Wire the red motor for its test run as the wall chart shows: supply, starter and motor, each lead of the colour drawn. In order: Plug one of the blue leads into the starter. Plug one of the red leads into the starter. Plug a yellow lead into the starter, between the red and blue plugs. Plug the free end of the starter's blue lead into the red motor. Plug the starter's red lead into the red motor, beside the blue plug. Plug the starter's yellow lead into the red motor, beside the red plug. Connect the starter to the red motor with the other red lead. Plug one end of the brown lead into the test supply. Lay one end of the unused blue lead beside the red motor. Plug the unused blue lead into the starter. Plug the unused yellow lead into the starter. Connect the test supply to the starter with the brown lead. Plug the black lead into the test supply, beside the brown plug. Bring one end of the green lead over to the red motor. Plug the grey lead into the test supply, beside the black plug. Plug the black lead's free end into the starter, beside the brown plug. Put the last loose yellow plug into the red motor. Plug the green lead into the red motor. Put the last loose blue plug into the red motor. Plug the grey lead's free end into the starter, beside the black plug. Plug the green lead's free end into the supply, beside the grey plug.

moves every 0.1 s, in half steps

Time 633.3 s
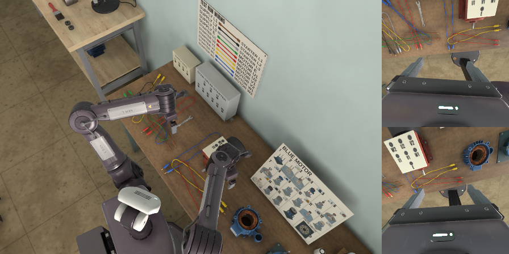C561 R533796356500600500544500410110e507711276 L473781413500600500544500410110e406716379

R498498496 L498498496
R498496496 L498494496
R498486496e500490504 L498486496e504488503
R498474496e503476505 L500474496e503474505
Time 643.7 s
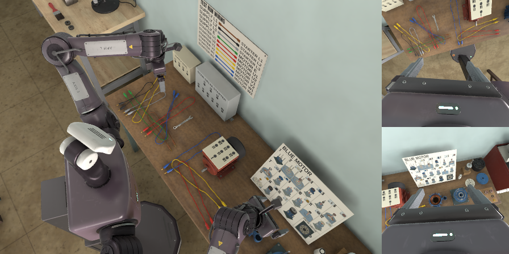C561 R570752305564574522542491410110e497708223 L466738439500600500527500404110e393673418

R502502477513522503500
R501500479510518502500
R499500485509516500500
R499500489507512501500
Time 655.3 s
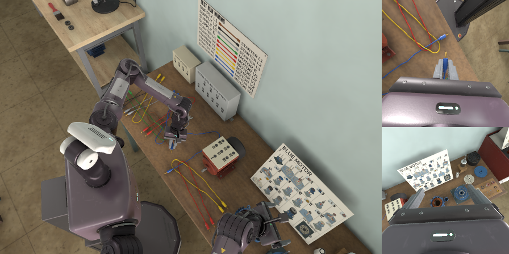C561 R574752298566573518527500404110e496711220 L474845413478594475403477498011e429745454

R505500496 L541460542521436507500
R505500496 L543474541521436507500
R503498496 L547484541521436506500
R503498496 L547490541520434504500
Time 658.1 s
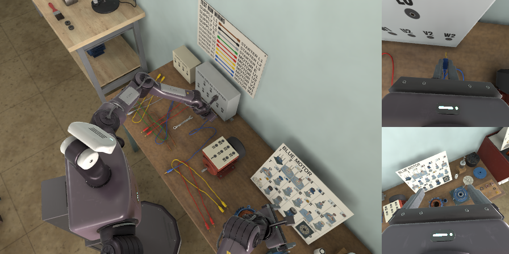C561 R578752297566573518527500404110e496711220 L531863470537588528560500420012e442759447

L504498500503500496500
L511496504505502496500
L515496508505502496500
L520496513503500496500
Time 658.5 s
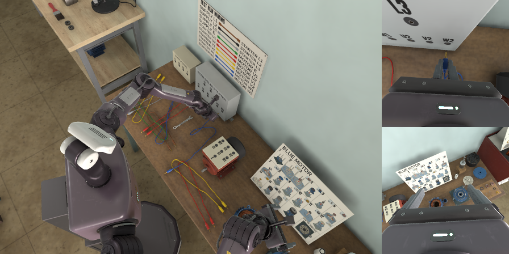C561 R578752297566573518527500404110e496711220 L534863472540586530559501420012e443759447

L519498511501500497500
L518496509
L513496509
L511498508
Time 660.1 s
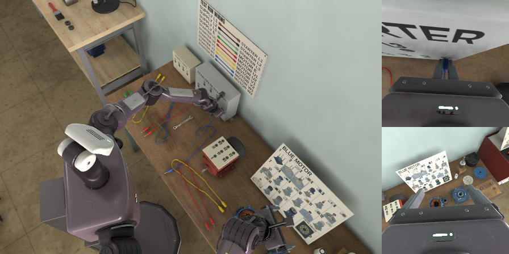C561 R577752296566573518527500404110e496711220 L542863477539587530559501419012e453763440

hold
hold
L509498509
L504498505
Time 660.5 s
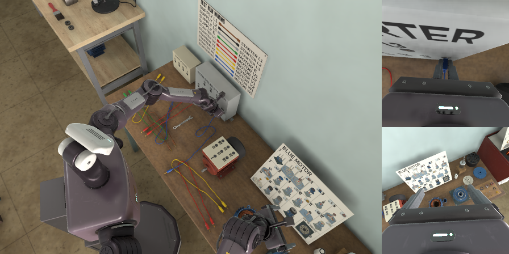C561 R577752296566573518527500404110e496711221 L542863477540587530559501420012e452762440

L500498500
L496498497
L496498495
hold
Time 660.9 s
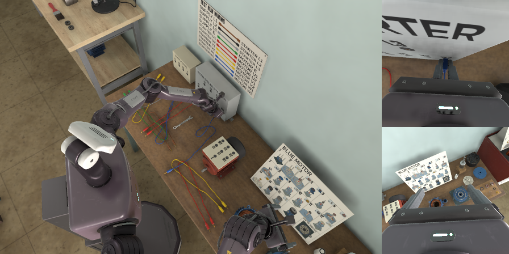C561 R578752297566573518527500404110e496711220 L542863477541586531560500420012e450762442

hold
hold
L496498495500500500512
hold
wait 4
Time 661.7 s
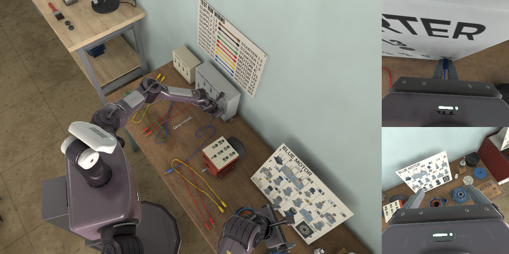C561 R578752297566573518527500404110e496711220 L542863477541586531560500420012e450762442

hold
hold
L496496500
L494492496
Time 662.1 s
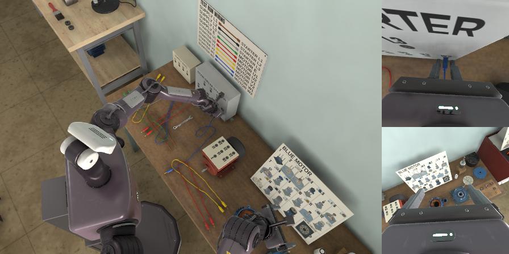C561 R577752296566573518527500404110e496711220 L541863476541586531560500420024e450762442

L489486492e497488508
L480474486
L472462480500502500500
L469448473501508502500
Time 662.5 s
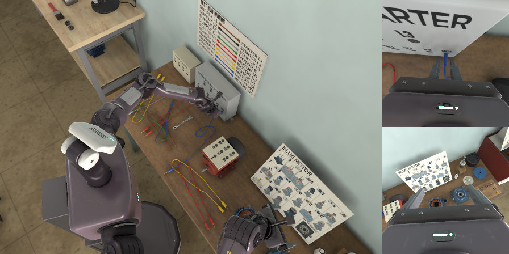C561 R578752297566573518527500404110e496711220 L537858474541586530559500419024e444757447

L471440463500514504500
L476440447497524508500
L484442430496534511500
L491452409495546513500
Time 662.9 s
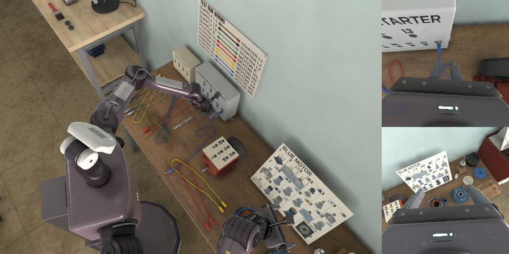C561 R577752297566573518527500404110e496711220 L532845463541588522544502410024e435750452

L497460390495554513500e510478502
L499464380496560511500e515480499
L499468376495562507500e521486497
L499470376493562504500e518496496
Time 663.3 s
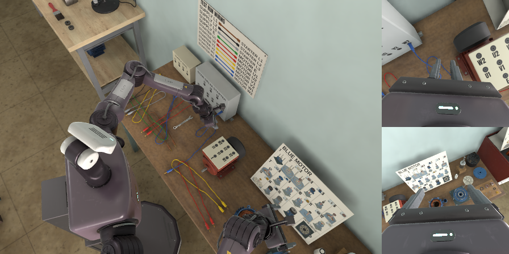C561 R578752297566573518527500404110e496711220 L532837437539592501501501400024e436746452

L499468376494562501500e522500494
L498468374495562498500e530494492
L499468376493560495500
R497498499501500502500 L498472378493558490500
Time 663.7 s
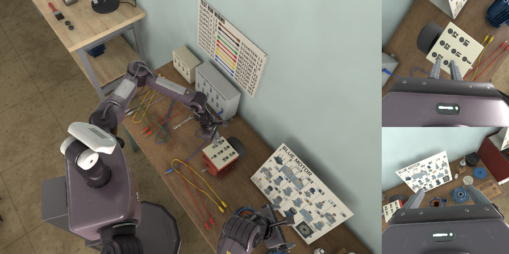C561 R578752297566573518527500404110e496711220 L532830410536591479455498411024e441745451

L498476378492556488500
L494492383492548488500
L493510390492538488500e540514481
L490532393494530492500
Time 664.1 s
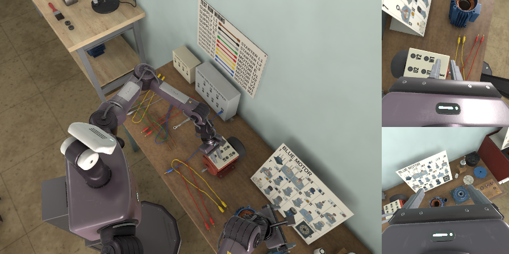C561 R578752297565574518527500404110e496711220 L531829384533586462425499433024e447747448

L488548399496522495500
L486562402496516497500
L486566404496512497500
L485566407498510496500
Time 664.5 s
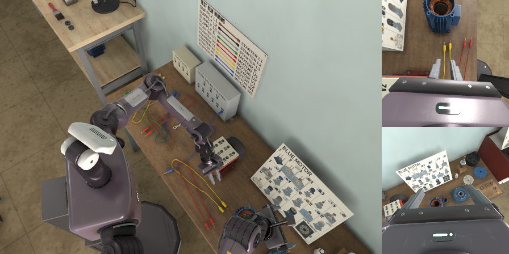C561 R578752296565574518527500404110e496711220 L529842361529584455417499445024e457756440

L486566409498512496500e543544448
L486562413496512497500e541538447
L488556421496510497500
L489552427496508497500
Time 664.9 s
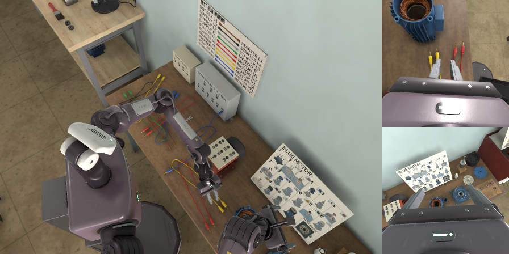C561 R578752296565574518527500404110e496711220 L527856342526583451412499452024e465765429

L490546434496508497500
R496498502 L491538444499506498500
L491530455499504498500
L493520468499504498500
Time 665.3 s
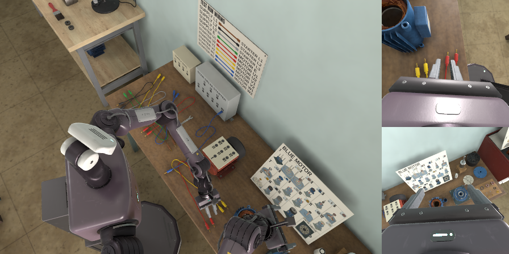C561 R578752296565574518527500404110e496711220 L525865328525582448410500457024e469773419

L495512480
hold
hold
hold
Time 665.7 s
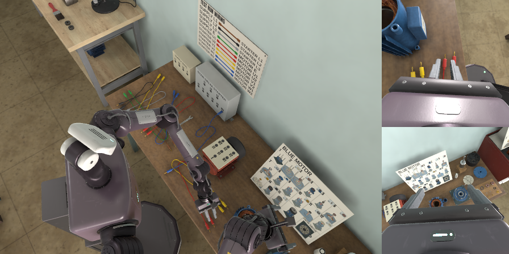C561 R578752296565574518527500404110e496711220 L525867326524582448409500458024e469774417

L498498501
hold
R495498503
L497498504
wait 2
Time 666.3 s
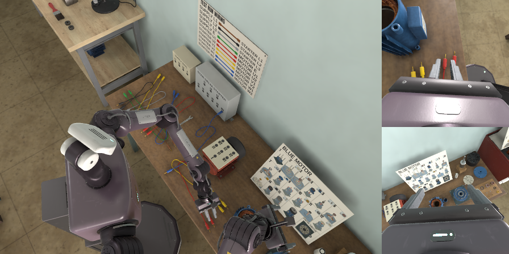C561 R577752296565574518527500404110e496711220 L525867326524582448409500458024e469774417

hold
L499510498
L501522497
L500534496
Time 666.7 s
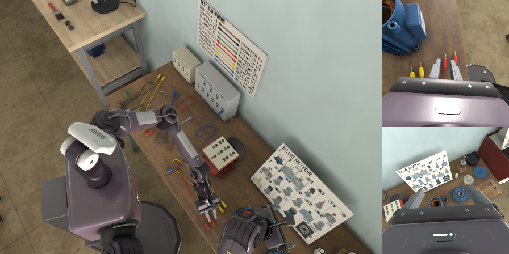C561 R577752297565574518527500404110e496711220 L525869325524582448409500458024e469775415

L502540495
L500538496e506514472
L501528497
L499520498
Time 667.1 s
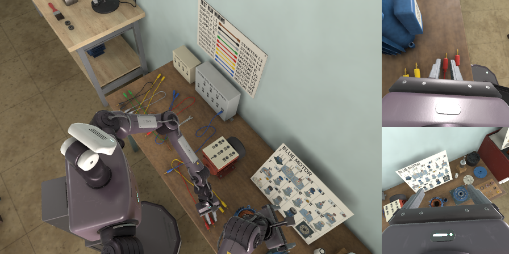C561 R577752296565574518527500404110e496711220 L526878324524582448409500458024e470779410

L497514499
hold
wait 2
L499500503500500500477
hold
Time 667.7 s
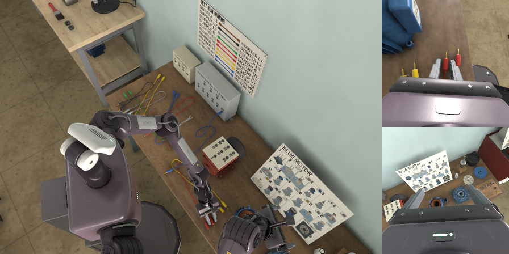C561 R577752296565574518527500404110e496711221 L526880324524582448409500458023e470780409

hold
hold
hold
hold
R496498502
